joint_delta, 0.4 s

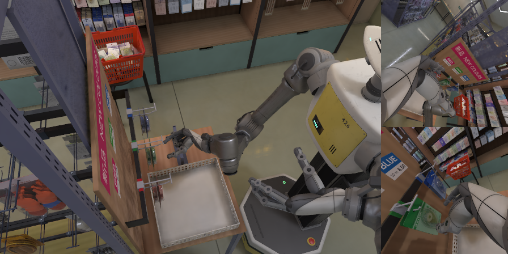R joints 29 4 -35 106 -43 -103 143, 667 -135 317, 91 9 -40, 1 -98 -20, 36, tips 13 15 134, 17 86 135, 7 47 80, -11 44 71. L joints 48 67 14 126 -89 82 -56, 457 184 672, 22 -96 -18, -88 -28 38, 104, tips 9 10 133, 25 -112 135, 6 -113 135, -11 -113 131. Torso joints 832. Camera 712 420 1252, -13 -55 -82, -97 24 0

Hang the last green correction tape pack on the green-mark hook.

R445513471596465459474501t501500500i500500500m500500500r500500501 L500500499498500500499500
